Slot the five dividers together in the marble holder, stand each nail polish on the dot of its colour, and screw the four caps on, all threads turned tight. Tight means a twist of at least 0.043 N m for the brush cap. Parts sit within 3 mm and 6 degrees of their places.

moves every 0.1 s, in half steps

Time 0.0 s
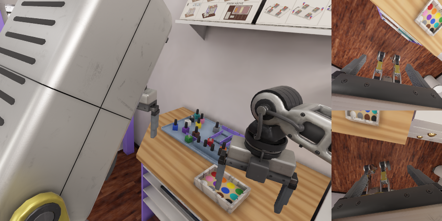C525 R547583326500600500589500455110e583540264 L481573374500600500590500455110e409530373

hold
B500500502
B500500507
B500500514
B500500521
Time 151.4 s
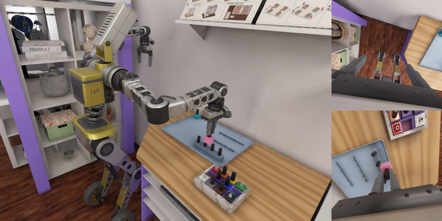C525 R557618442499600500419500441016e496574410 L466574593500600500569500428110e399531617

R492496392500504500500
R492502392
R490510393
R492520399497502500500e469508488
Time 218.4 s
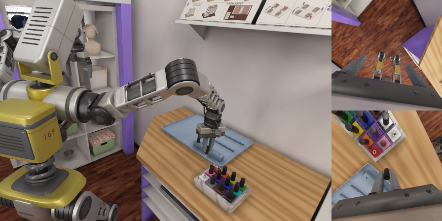C525 R552627424500600500406500466016e512533379 L389574502500600500598500480110e320530483

R493496458500398500500
R493496458500396500500
R492496456500396500500
R491498454500398500500
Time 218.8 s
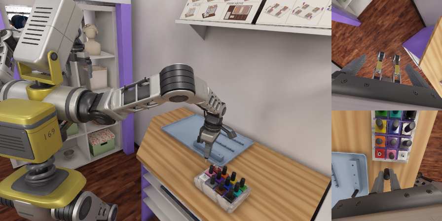C525 R550627415500600501455500410016e508535369 L389574502500600500598500480110e320530483

R493498453500398500500
R491500452500398500500
R491504452500402500500
R492512459499420498500
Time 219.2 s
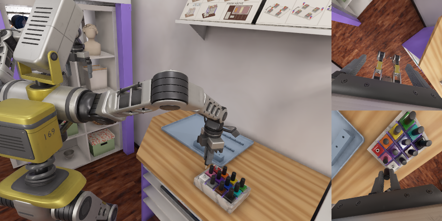C525 R548627405500600501528501404016e503537360 L389573502500600500598500480110e321530483

R495516469500442500500
R498510484498468501500
hold
hold
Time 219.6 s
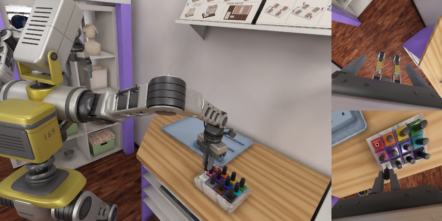C525 R547629401499600500553500415016e502538358 L389573502500600500598500480110e321530483

R500500500
R497502500
R496506498500500497500
R498510497
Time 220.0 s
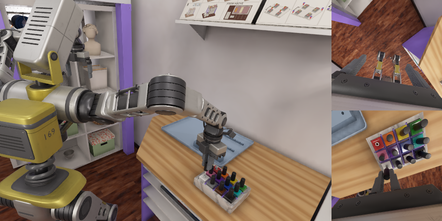C525 R547630400500600500553500415016e502538358 L389573502500600500598500480110e321530483

R499510498
R500512500
R500512500
R500512500
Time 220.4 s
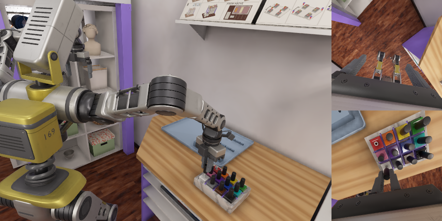C525 R546632400501600500553500415016e502539358 L389573502500600500598500480110e321530483

R500510500
R500512500
R500512500
R500512500
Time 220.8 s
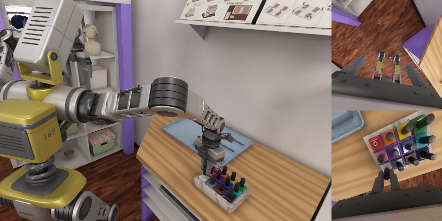C525 R546635400500600500553500415016e503539358 L389573502500600500598500480110e321530483

R501510502
R500510500
R500512500
R500512500
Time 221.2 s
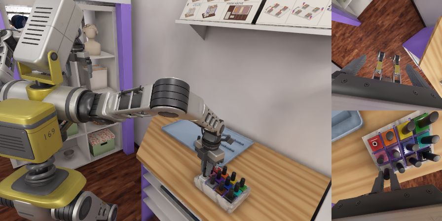C525 R547637400501600500553500415016e504540359 L389573502500600500598500480110e321530483

R500510500
hold
R500500500
hold
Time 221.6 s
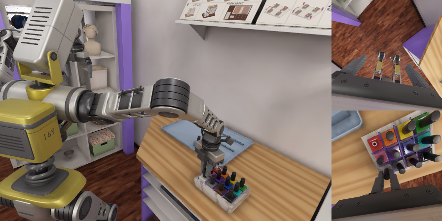C525 R547637400501600500553500415016e504540359 L389574502500600500598500480110e320530483

hold
hold
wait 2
R500500500500502500500
R498500501500528500500
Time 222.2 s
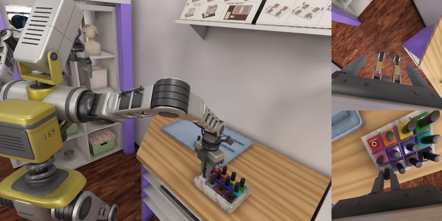C525 R547637400501600500550500414016e504540359 L389573502500600500598500480110e321530483

R498500501500566500500
R500500500500590500500
R500500500501596502500
R500500500501596502500
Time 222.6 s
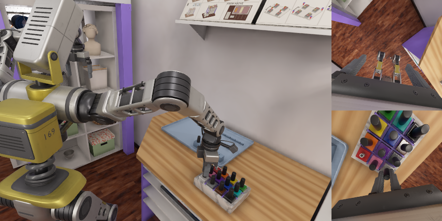C525 R547637400500600500488500401016e505537362 L389573502500600500598500480110e321530483

R500500500500596500500
R500500500500596500500
R500500500500596500500
R500500500500596500500
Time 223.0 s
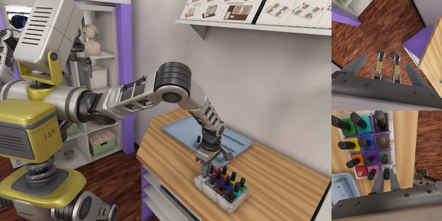C525 R547638400500600500426500433016e506533367 L389573502500600500598500480110e321530483

R500500500500596500500
R500500500502596499500
R500500500500596500500
R498500501500596500500
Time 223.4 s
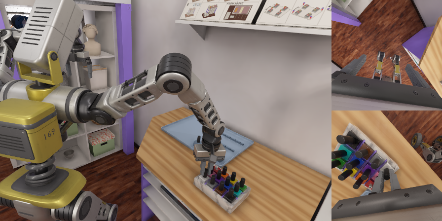C525 R547638400500600500400500498016e506529373 L389573502500600500598500480110e321530483

R498502501500596500500
R500500500500596500500
R500500500500596500500
R500500500500596500500
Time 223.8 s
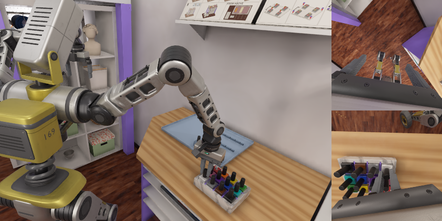C525 R547638400500600500423500564016e507526380 L389573502500600500598500480110e321530483

R500500500500596500500
R500500500500596500500
R500500500500596500500
R500500500500596500500
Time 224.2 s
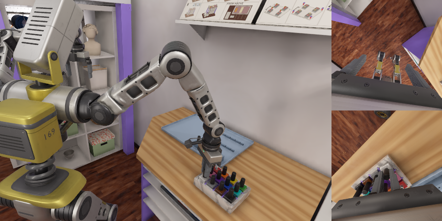C525 R546638400500600500484500599016e507523388 L389573502500600500598500480110e321530483

R500500500500596500500
R500500500500594500500
R500500500500594500500
R500500500500596500500
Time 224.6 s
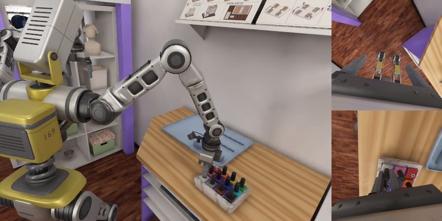C525 R547638400500600500553500585016e508522396 L389573502500600500598500480110e321530483

R500500500500596500500
R500500500500596500500
R500500500500596500500
R500500500498594501500
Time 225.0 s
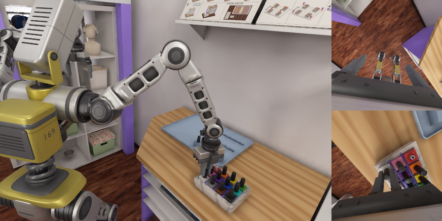C525 R547638400501600500596499529016e508522404 L389573502500600500598500480110e321530483

R499500498498594501500
R499500498500596500500
R499500498500596500500
R499500498500574500500
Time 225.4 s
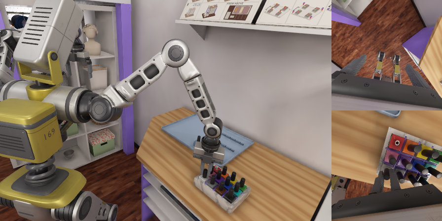C525 R547638400501600500592499461016e508523412 L389573502500600500598500480110e321530483

R500500500500536500500
hold
hold
R500500500500504500500
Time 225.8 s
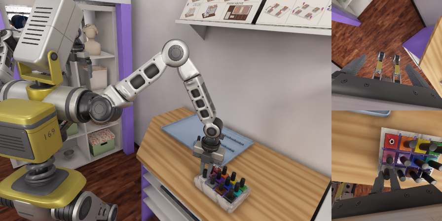C525 R547638400501600500588499453016e508523414 L389573502500600500598500480110e321530483

R500502500500534500500
R500502500500566500500
R500502500500582500500
R500502500501586502500
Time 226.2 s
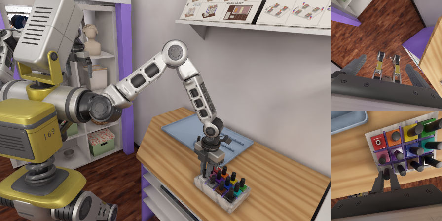C525 R547638400501600500556500417016e508525419 L389574502500600500598500480110e321530483

R500500500501586502500
R500500500500584500500
R499500498498584501500
R499500498500580500500
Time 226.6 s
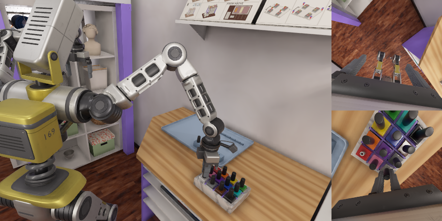C525 R546638400500600500496500400016e508528427 L389574502500600500598500480110e321530483

R500500500500550500500
R500500500500518500500
hold
hold
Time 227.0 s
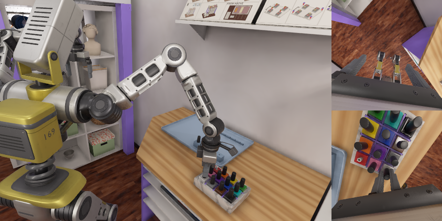C525 R547638400501600500481500402016e507530429 L389573502500600500598500480110e321530483

R500500500500500500510
R500500500500500500508
hold
hold
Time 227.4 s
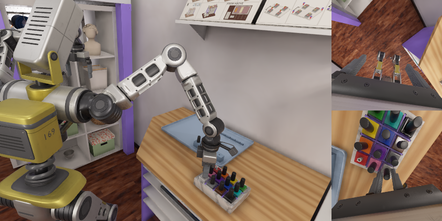C525 R547638400501600500481500402024e507530429 L389573502500600500598500480110e321530483

R500500500500478500500
R500500500500442500500
R500500500500416500500
R500500500500408500500
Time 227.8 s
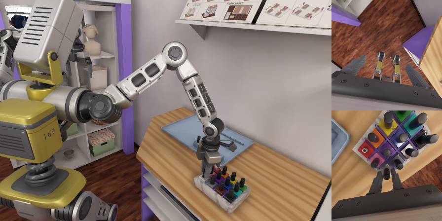C525 R547638400500600500526500403024e508527425 L389573502500600500598500480110e321530483

R500500500500408500500
R500500500500408500500
R500500500500406500500
R500500500499406498500
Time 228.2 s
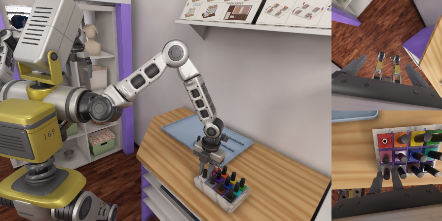C525 R547638400500600500582500443024e508524416 L389574502500600500598500480110e321530483

R500500500500408500500
R500500500500408500500
R500500500500408500500
R500500500499408498500
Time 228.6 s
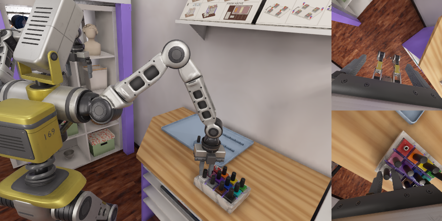C525 R547638400500600500600500508024e508523408 L389573502500600500598500480110e321530483

R500500500499408498500
R500500500500408500500
R500500500500408500500
R500500500500408500500
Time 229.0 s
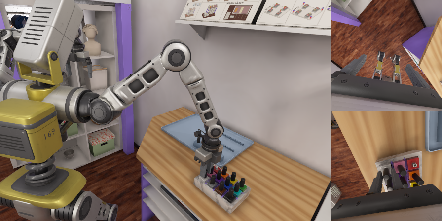C525 R547638400501600500572499570024e508522401 L389573502500600500598500480110e321530483

R500500500500408500500
R500500500500408500500
R500500500500408500500
R500500500500408500500
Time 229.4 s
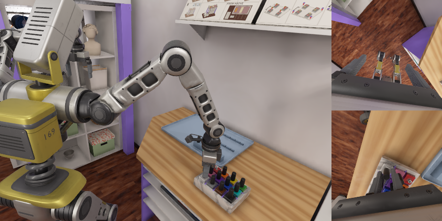C525 R547638400500600500511500599024e508523393 L389573502500600500598500480110e321530483

R500500500499408498500
R500500500499408498500
R500500500500408500500
R500500500500408500500
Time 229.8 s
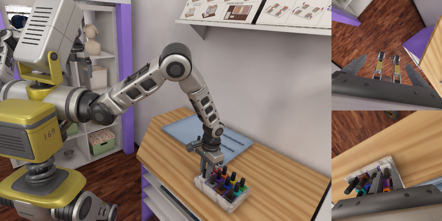C525 R547638400501600500445500584024e507524385 L389574502500600500598500480110e321530483

R500500500500422500487
R500500500500456500500
R500500500
hold
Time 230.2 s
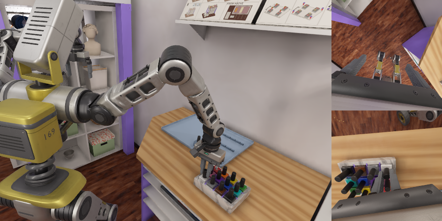C525 R547638400501600500424500565016e507526381 L389573502500600500598500480110e321530483

hold
R500500500500502500493
R500500500500516500500
R500500500500550500504
R500500500500582500500
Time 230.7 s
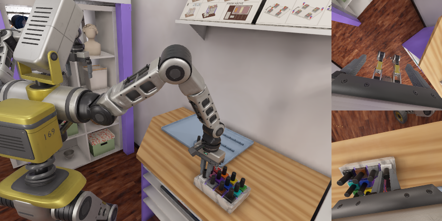C525 R547638400501600500436500577016e507525383 L389573502500600500598500480110e321530483

R500500500500594500500
R500500500500596500500
R500500500500596500500
R500500500501596502500
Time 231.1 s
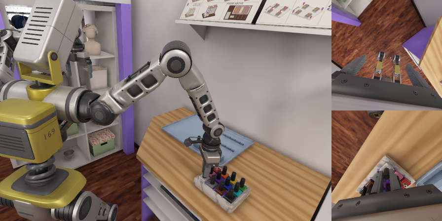C525 R547638400501600500501500600016e508523391 L389573502500600500598500480110e321530483

R500500500501594502500
R500500500500594500500
R500500500498594501500
R498500501500596500500
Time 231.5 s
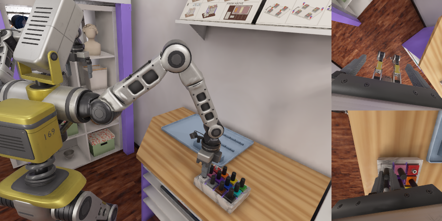C525 R547638400500600500566500575016e508522399 L389573502500600500598500480110e321530483

R498500501500596500500
R500500500500594500500
R500500500501594502500
R500500500501594502500
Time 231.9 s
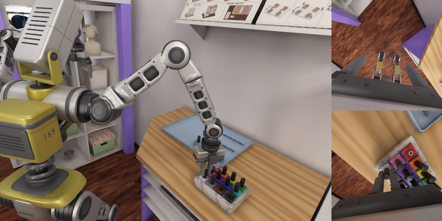C525 R547638400501600500599499514016e508523407 L389573502500600500598500480110e321530483

R498500501500596500500
R498500501500596500500
R499500498500596500500
R499500498501596502500
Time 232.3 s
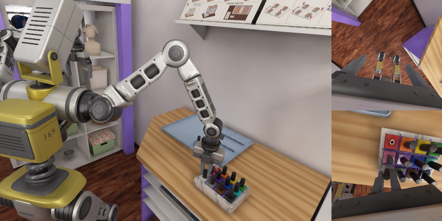C525 R547638401501600500584499446017e508524415 L389574502500600500598500480110e321530483

R499500498501596502500
R500500500500596500500
R500500500500596500500
R500500500500596500500
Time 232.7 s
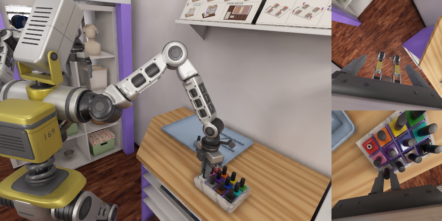C525 R547638400501600500528500404017e508527424 L389574502500600500598500480110e321530483

R500500500500596500500
R500502500500596500500
R500500500500590500500
R499500498500556500500
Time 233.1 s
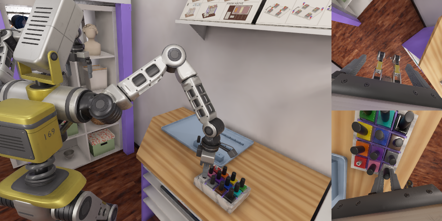C525 R547638400500600500461500408017e507531432 L389573502500600500598500480110e321530483

R500500500500520500500
hold
hold
R502500499500488500500
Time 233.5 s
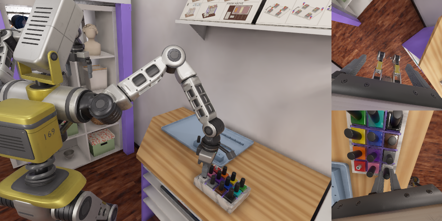C525 R546638401500600500453500412016e507532432 L389573502500600500598500480110e321530483

R502500499500478500500
R500498500500484500500
R500498500500494500510
R500500500500498500508
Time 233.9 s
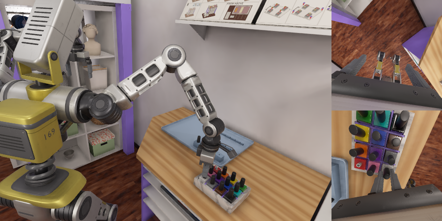C525 R547638400501600500462500408026e507531431 L389573502500600500598500480110e321530483

R500496500
R498476501
R498454501500502500534
R500448500500512500500e476466495
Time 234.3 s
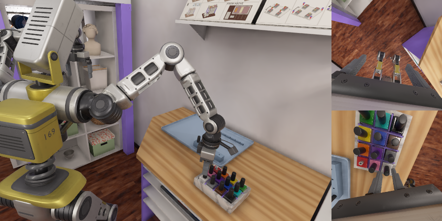C525 R546633400501600500462500407034e505528432 L389573502500600500598500480110e321530483

R502460499500522500500e482458466
R503480498500516500500e492470466
R502494499500506500500
R500500500
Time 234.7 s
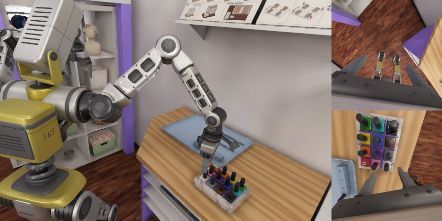C525 R547628400501600500453501412060e502522427 L389573502500600500598500480110e321530483

hold
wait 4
R501500502
R504500502502500499500
R511502504505498496500
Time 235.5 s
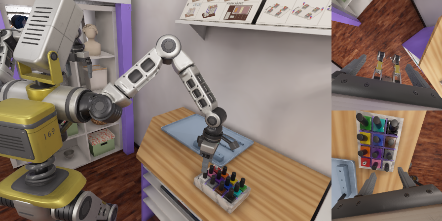C525 R547628400501600501453501412060e503522427 L389574502500600500598500480110e320530483

R515504506507496492500
R520506510508496491500
R522508513510496490500
R528508514512496486500
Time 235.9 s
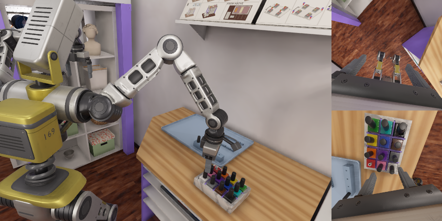C525 R551629402507600507455509411060e504522422 L389574502500600500598500480110e320530483

R530508517514496485500
R534510519515494484500e511494442
R538510524516494481500
R538510524515496479500
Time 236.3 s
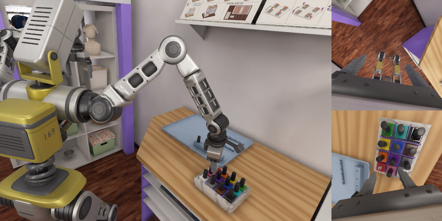C525 R558631407519597518461524411060e506521411 L389573502500600500598500480110e320530483

R539510526515498479500
R540516530516498481500
R542526536516498481500
R546534545516498481500
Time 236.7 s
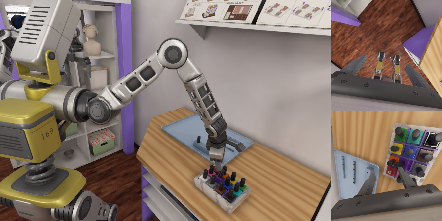C525 R564630410533591525466536413063e507521399 L388573501501600500598499480110e320530483

R556542558518496481500
R510514503500500503500 B500500500
R497522490497500510503
hold
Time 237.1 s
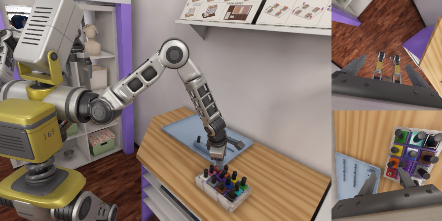C525 R567631412536591522465535413060e507521400 L390574502500600500598500480110e320530483

hold
hold
R500470503
R498444504501496502500
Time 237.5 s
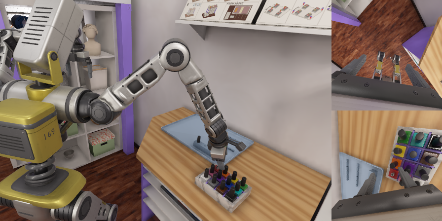C525 R568629412537590525466538414063e506520399 L390573502500600500598500480110e320530483

R494448515498478501500
R488478531497454502467
R485498546494426505500
R479504553492408506500
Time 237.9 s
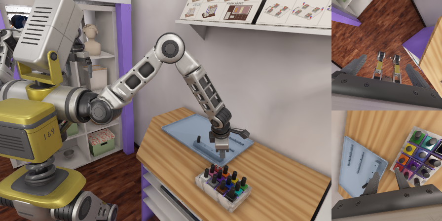C525 R565622418525591533495535407030e504518404 L389573502500600500598500480110e320530483

R477506552491400504500
R477508549490398503500
R479510545490398500500
R481510542490398497500
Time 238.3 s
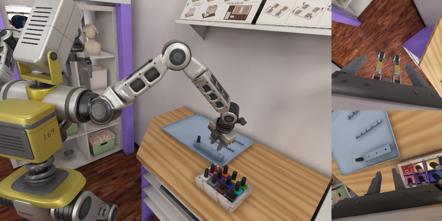C525 R561623429497594534561529426030e509523406 L389573502500600500598500480110e320530483

R481508539491398494500
R483508538490398493500
R485508536491398492500
R488510534494398489500
